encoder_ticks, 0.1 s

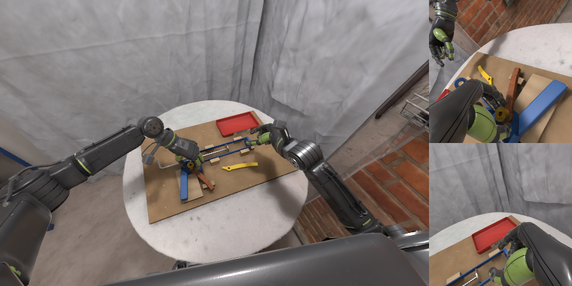R joints -2 38 -8 129 20 -59 84, 467 -212 150, 42 62 -67, 82 -57 0, 22, tips 15 21 124, 16 73 125, 7 44 74, -10 40 66, -21 39 60. L joints 58 29 -72 88 92 -67 -57, 432 31 63, 1 0 -100, 25 97 0, 32, tips 15 -24 124, 24 -71 125, 6 -70 125, -10 -40 64, -21 -39 58. Torso joints 423. Base. Head -9 52. Camera 96 -12 625, 61 -10 -79, -16 -99 0
2021,2477,1953,3514,2277,1377,3008,22,15,21,124,16,73,125,7,44,74,-10,40,66,-21,39,60,2703,2377,1224,3044,3093,1290,1400,32,15,-24,124,24,-71,125,6,-70,125,-10,-40,64,-21,-39,58,423,0,0,2048,1945,2640

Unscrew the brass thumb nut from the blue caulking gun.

2020,2478,1954,3515,2278,1378,3008,22,15,20,124,15,73,125,6,43,74,-10,40,65,-21,39,60,2749,2277,1207,2883,3182,1100,1072,32,15,-24,124,24,-71,125,6,-70,125,-10,-40,66,-21,-39,59,423,0,0,2048,1944,2639
